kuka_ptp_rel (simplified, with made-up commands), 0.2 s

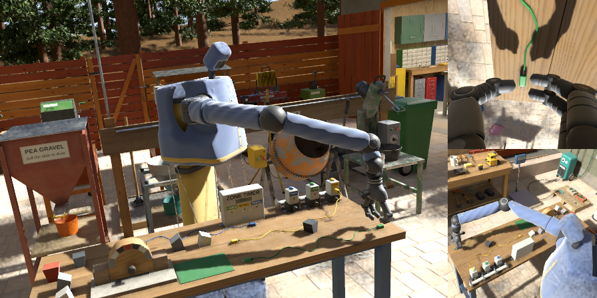R joints 91 20 -116 57 -63 14 -10, 1014 -209 43, 7 6 -100, -76 64 -2, 24, tips 0 -24 159, 15 23 160, -15 22 160. Torso joints 798. Base. Camera 1324 -1892 852, -53 81 -25, 85 52 -9

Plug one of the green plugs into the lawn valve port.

PTP_REL {A1 -1.06, A2 -1.25, A3 0.02, A4 -3.16, A5 -0.95, A6 1.58, A7 0.58}
